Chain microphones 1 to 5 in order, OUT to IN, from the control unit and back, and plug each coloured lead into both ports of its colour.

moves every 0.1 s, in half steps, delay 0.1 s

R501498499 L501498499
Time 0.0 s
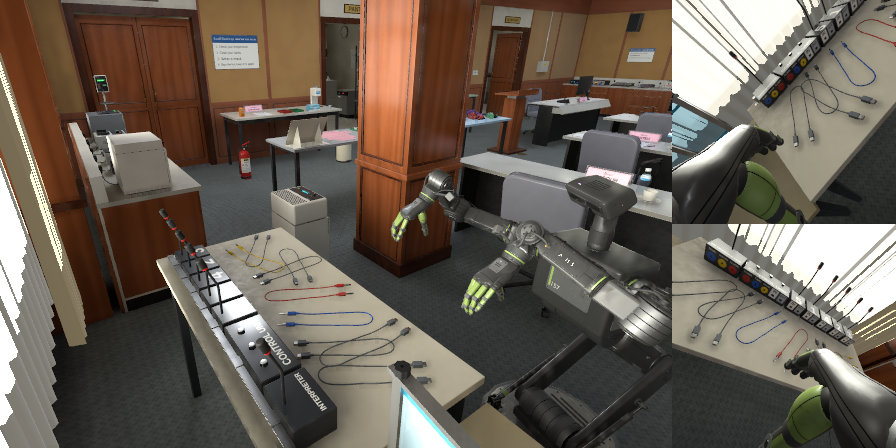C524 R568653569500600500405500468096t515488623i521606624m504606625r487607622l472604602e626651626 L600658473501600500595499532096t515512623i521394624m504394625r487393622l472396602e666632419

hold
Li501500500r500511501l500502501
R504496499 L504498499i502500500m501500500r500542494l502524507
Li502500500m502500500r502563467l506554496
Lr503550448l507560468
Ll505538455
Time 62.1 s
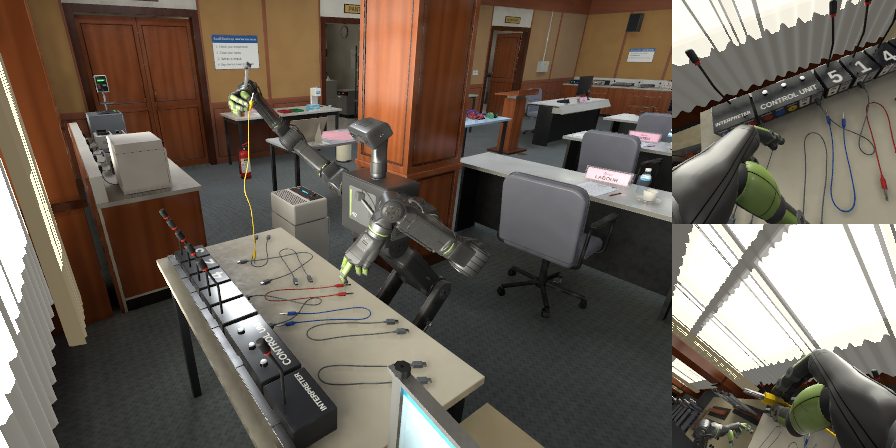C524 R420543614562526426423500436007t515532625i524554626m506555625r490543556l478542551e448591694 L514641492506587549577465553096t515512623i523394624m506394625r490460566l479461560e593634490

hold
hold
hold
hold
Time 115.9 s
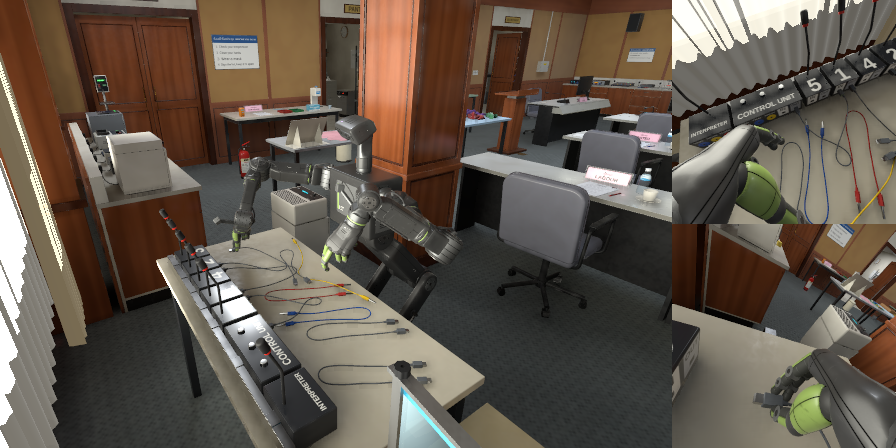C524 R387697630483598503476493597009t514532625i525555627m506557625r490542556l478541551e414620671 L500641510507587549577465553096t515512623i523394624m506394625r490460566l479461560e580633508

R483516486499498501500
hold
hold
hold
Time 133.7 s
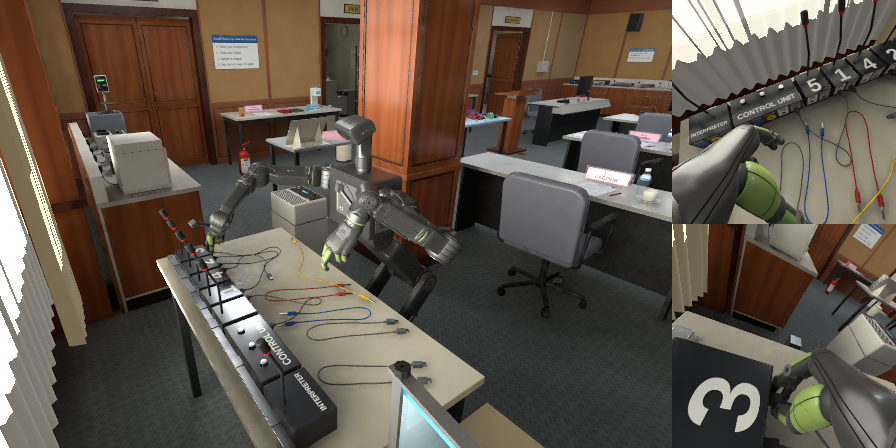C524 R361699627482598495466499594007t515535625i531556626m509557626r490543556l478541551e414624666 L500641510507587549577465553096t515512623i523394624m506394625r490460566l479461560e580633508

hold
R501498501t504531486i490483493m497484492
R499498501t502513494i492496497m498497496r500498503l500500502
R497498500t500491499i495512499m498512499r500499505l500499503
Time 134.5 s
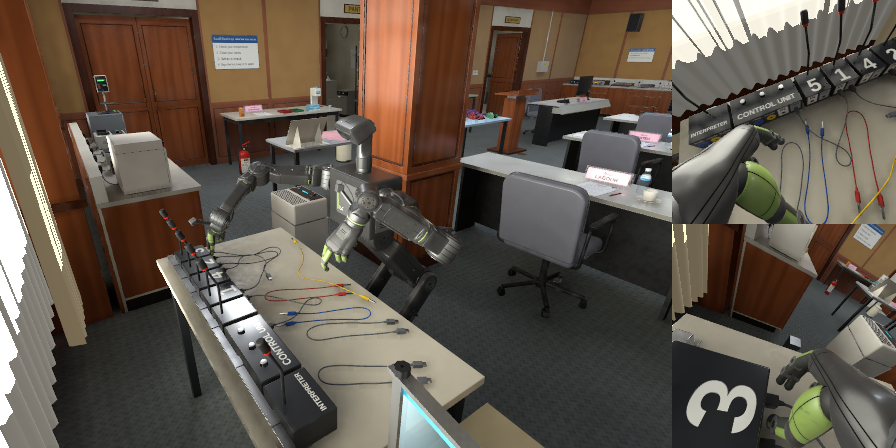C524 R362696628482598495466498594044t515518624i524576625m508576625r490541563l479539558e414623667 L500641510507587549577465553096t515512623i523394624m506394625r490460566l479461560e580633508

R548444565500456497500m499499501r500500502e515450620
R559464585500438497500r500500502e529468652
R567486599500428497500i500499500r500500502
R569498598499426496500
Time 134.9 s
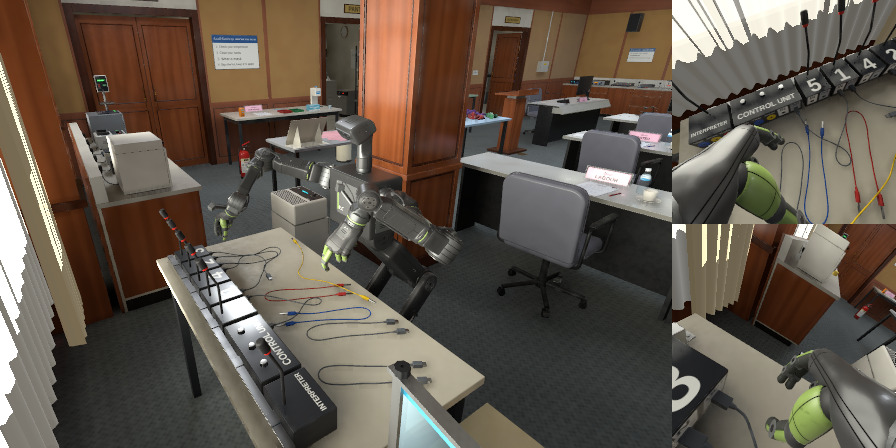C524 R372686642485598489435498576045t515517624i523577625m506576626r490541565l479539559e417614691 L500641510507587549577465553096t515512623i523394624m506394625r490460566l479461560e580633508

R563500590499432496500
R559500582500436497500
R557502578500438497500
R555502575500440497500e636600607
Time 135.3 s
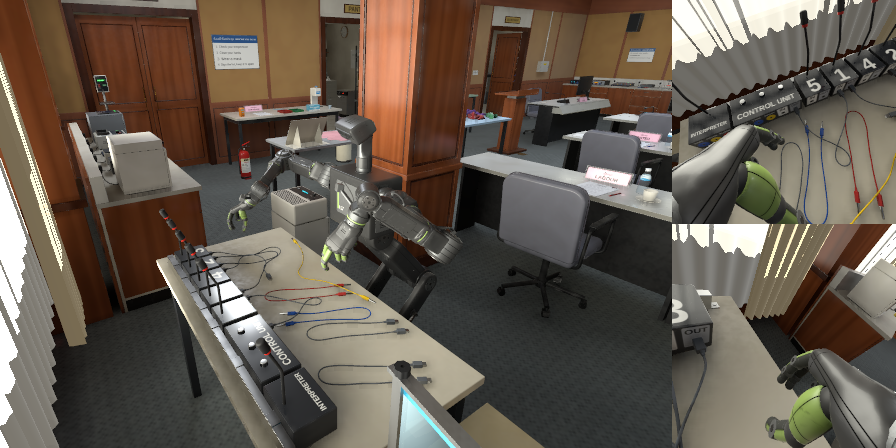C524 R386686661493598483406499534045t515517624i523576625m506576626r490541566l479539559e435624728 L500641510507587549577465553096t515512623i523394624m506394625r490460566l479461560e579633508

R552500575500442497500e642590579
R552498578501446499500e640572556
R543496561500464500500
R531500545501486499500
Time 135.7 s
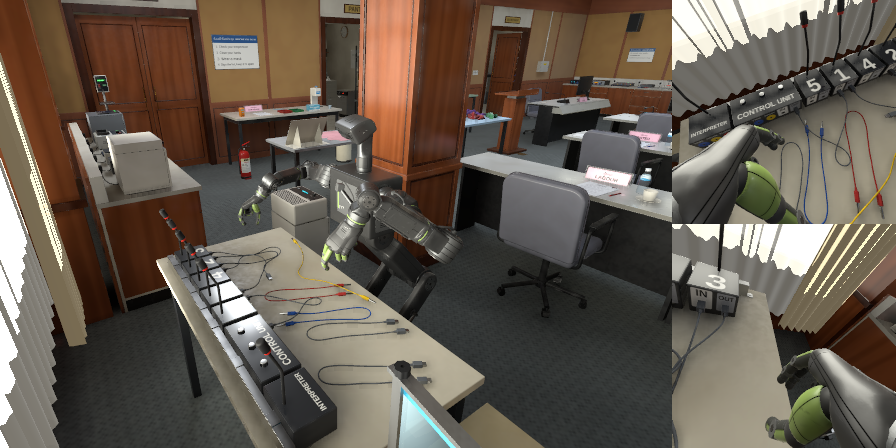C524 R397686677501598482400500494045t515517624i523576625m506576626r490541566l479539559e465643747 L500641511507587549577465553096t515512623i523394624m506394625r490460566l479461560e580633508

R515500524501496499500
hold
hold
hold
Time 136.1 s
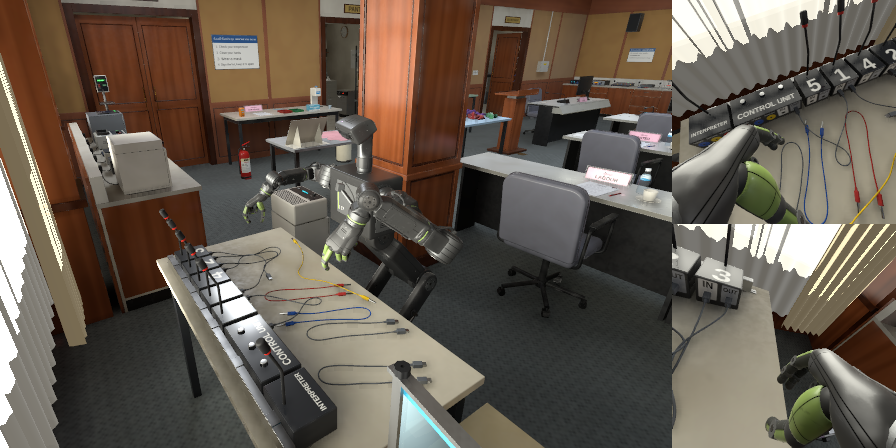C524 R400686682501598483400500491044t515517624i523576625m506576626r490541566l479539559e475646749 L500641510506587549577465553096t515512623i523394624m506394625r490460566l479461560e579633508

hold
hold
hold
R499500499
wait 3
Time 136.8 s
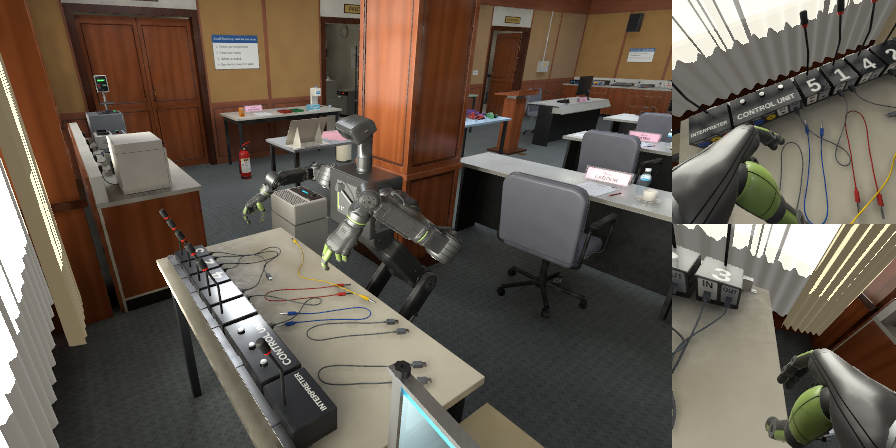C524 R400686682502599483400500491044t515517624i523576625m506576626r490541566l479539559e474646749 L500641510507587549577465553096t515512623i523394624m506394625r490460566l479461560e579633508

B500502501
B501509505
B503520512
B504531519
B504542525
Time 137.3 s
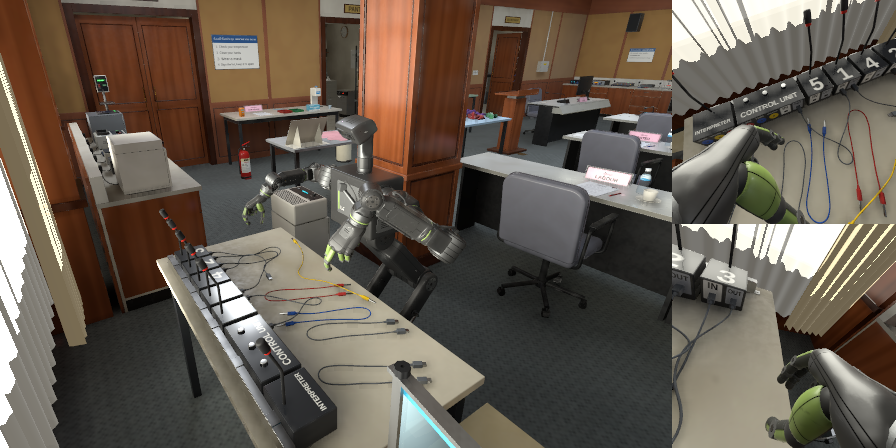C524 R400687677502598482401500489044t515517624i523576625m506576626r490541566l479539559e474646745 L503640508506587548576465554096t515512623i523394624m506394625r490460566l479461560e583633505

B505550529
B506556532
B506560535
B506561536
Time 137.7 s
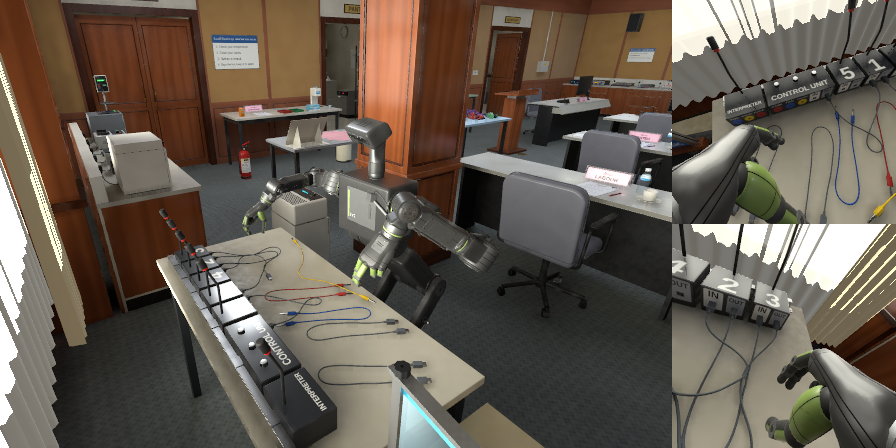C524 R409686642504599483402500479044t515517624i523576625m506576626r490541566l479539559e476646714 L529641483501587549571465561096t515512623i523394624m506394625r490460566l479461560e611633488

B506559535
B505554532
B505549529
B504540524
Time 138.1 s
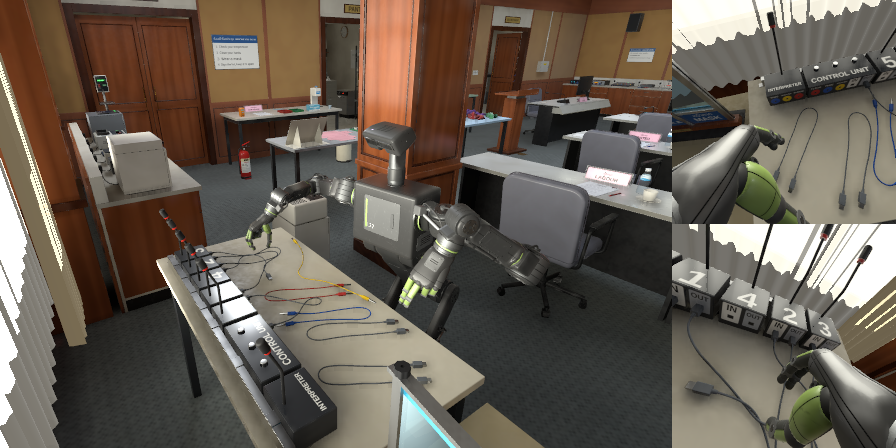C524 R420686610505599484404500471044t515517624i523576625m506576626r490541566l479539559e479646692 L554641463496587549565465567096t515512623i523394624m506394625r490460566l479461560e632633478

B503530518
B502519511
hold
hold
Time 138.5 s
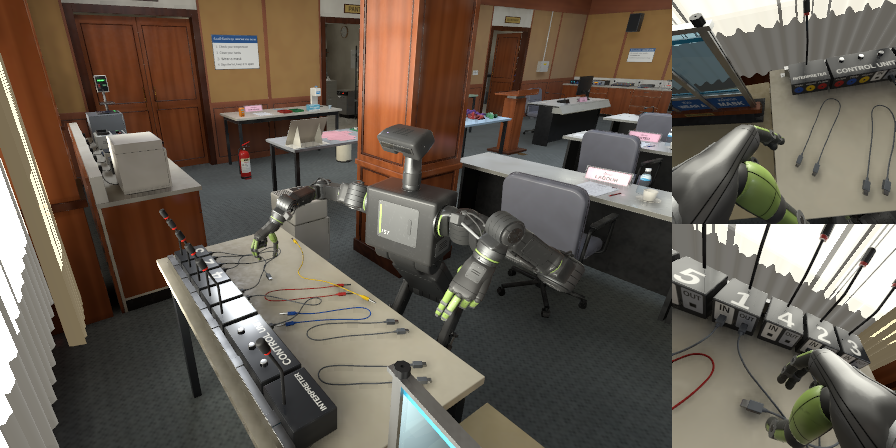C524 R429686592506599484406500465044t515517624i523576625m506576626r490541566l479539559e482646677 L571641453493587549561465571096t515512623i523394624m506394625r490460566l479461560e647633471

hold
R500498500
hold
hold
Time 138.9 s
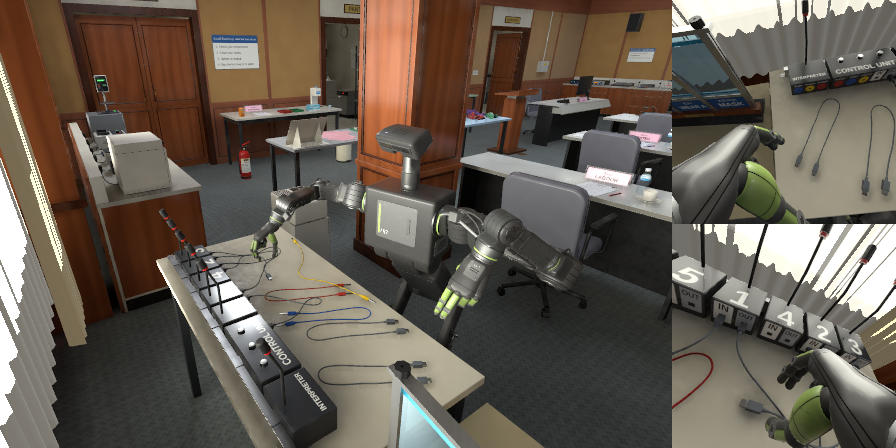C524 R428687593506598484406500465044t515517624i523576625m506576626r490541566l479539559e482646677 L570641454494587548561465571096t515512623i523394624m506394625r490460566l479461560e647633471

hold
hold
hold
R501524501
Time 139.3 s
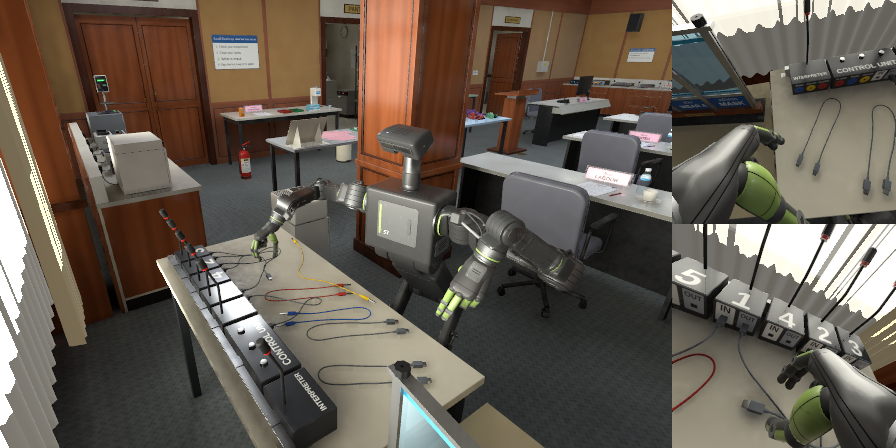C524 R428686592506599484406500465044t515517624i523576625m506576626r490541566l479539559e482646677 L570641453494587549561465571096t515512623i523394624m506394625r490460566l479461560e647633471

R504548501499500501500
R506550503e513508504
R503540503497502500500
R501522501
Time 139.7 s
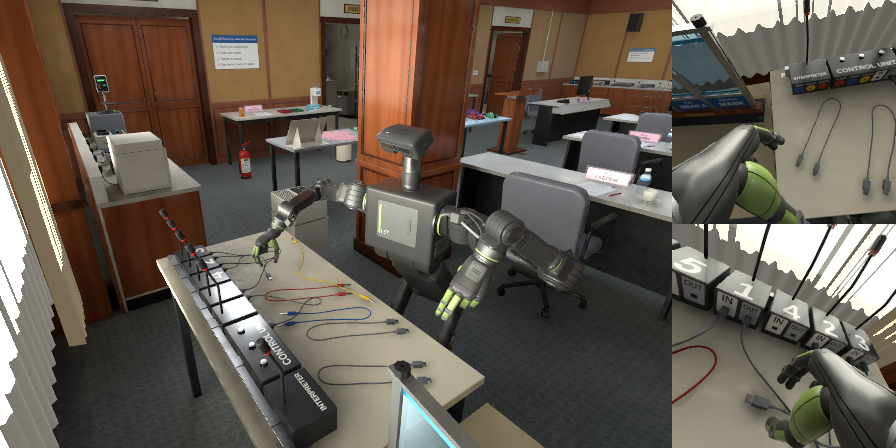C524 R429694592506598484406500465044t515517624i523576625m506576626r490541566l479539559e484647678 L570641453494587549561465571096t515512623i523394624m506394625r490460566l479461560e647633471

R501508501500500500500
hold
hold
R496514493500504500500t500505500i500495500m500494500
